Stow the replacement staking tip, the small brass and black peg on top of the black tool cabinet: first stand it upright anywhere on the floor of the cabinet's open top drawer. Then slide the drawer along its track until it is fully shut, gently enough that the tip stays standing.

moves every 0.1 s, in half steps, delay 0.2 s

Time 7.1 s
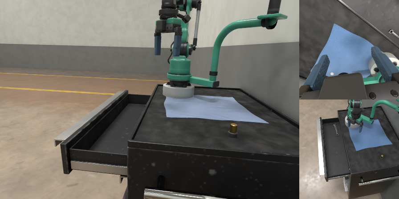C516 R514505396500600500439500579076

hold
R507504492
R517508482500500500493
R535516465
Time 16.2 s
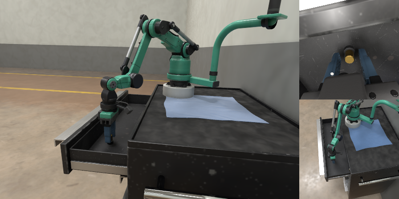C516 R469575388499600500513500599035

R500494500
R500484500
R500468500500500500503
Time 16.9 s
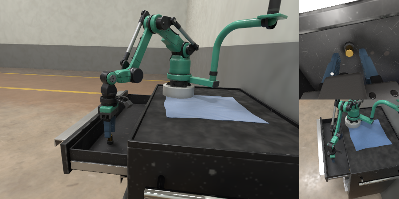C516 R469569388499600500514500599035

hold
hold
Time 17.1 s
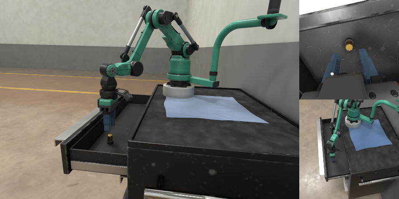C516 R469564388499600500514500599035

hold
hold
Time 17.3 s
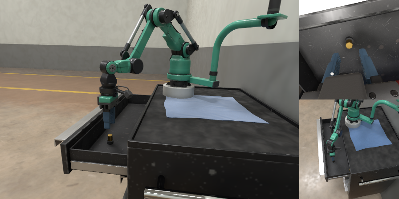C516 R469562388499600500514500599035

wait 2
R490486501
R477470504
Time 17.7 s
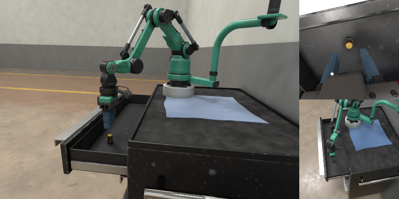C516 R469563388499600500513500599038

R456460514
R434462525
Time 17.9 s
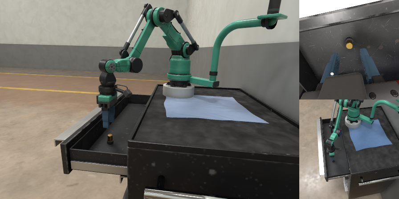C516 R468561388499600500513500599038

R417476535501500498500
R410492540
